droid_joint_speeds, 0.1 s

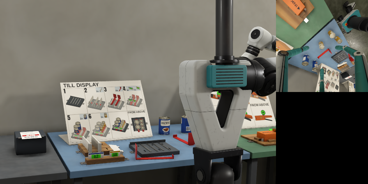R joints 31 95 -13 97 -64 90 85, 447 -423 1051, 17 36 -92, -25 91 32, 110, tips 0 -60 200, 54 31 200, -54 31 200. Torso joints 292. Base. Camera -932 751 1298, 89 -44 -14, -45 -89 2

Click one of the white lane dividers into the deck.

[-0.01, -0.59, -0.18, -0.32, 0.00, -0.08, -0.92, 0.48, 0.000, 0.034, 0.000, -0.029, -0.027, 0.000, 0.029, -0.017, 0.000, 0.003, 0.000, 0.000, 0.00]
